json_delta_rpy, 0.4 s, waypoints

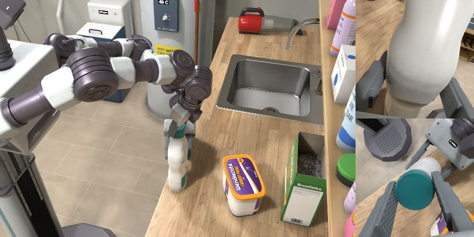R 503 134 1159, -32 12 -94, 36 93 0, 48. L 508 130 1032, 20 -93 -30, -98 -20 -1, 64. Camera 734 -656 1925, -21 72 -66, 96 27 -1

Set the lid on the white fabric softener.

{"right": {"position": {"x": 0.7, "y": 0.7, "z": 0.2}, "rotation": {"roll": -0.1, "pitch": 0.0, "yaw": -21.5}, "grip": 0.36}, "left": {"position": {"x": 0.7, "y": -0.1, "z": -0.1}, "rotation": {"roll": 0.1, "pitch": 0.2, "yaw": 0.2}, "grip": 0.52}}
